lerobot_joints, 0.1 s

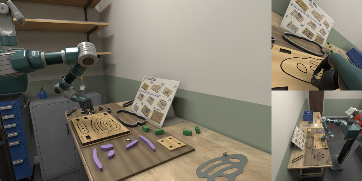R joints 97 16 -133 133 42 -102 157, 408 -77 96, 22 -11 -97, 84 -48 24, 0, tips 15 36 124, 16 58 125, 7 44 66, -10 42 58, -22 41 53. Torso joints 818. Base. Camera 194 -1117 416, 46 86 -19, 87 -48 -5
{"j1.pos": 97.5, "j2.pos": 16.3, "j3.pos": -133.5, "j4.pos": 133.1, "j5.pos": 41.6, "j6.pos": -102.1, "j7.pos": 156.9, "grip.pos": 0, "thumb_x.pos": 15.3, "thumb_y.pos": 35.6, "thumb_z.pos": 124.4, "index_x.pos": 16.1, "index_y.pos": 58.2, "index_z.pos": 125.0, "middle_x.pos": 6.9, "middle_y.pos": 43.9, "middle_z.pos": 65.7, "ring_x.pos": -10.0, "ring_y.pos": 41.7, "ring_z.pos": 58.3, "little_x.pos": -21.7, "little_y.pos": 41.1, "little_z.pos": 52.8, "t1.pos": 818.3, "forward.pos": 0.0, "left.pos": 0.0, "turn_left.pos": 0.0}

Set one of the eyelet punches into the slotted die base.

{"j1.pos": 95.5, "j2.pos": 26.4, "j3.pos": -140.9, "j4.pos": 140.5, "j5.pos": 14.2, "j6.pos": -97.6, "j7.pos": 150.3, "grip.pos": 1, "thumb_x.pos": 15.9, "thumb_y.pos": 41.5, "thumb_z.pos": 122.7, "index_x.pos": 16.8, "index_y.pos": 52.0, "index_z.pos": 123.4, "middle_x.pos": 6.8, "middle_y.pos": 44.4, "middle_z.pos": 65.4, "ring_x.pos": -10.0, "ring_y.pos": 41.7, "ring_z.pos": 58.3, "little_x.pos": -21.2, "little_y.pos": 41.0, "little_z.pos": 52.4, "t1.pos": 819.2, "forward.pos": 0.0, "left.pos": 0.1, "turn_left.pos": 0.0}
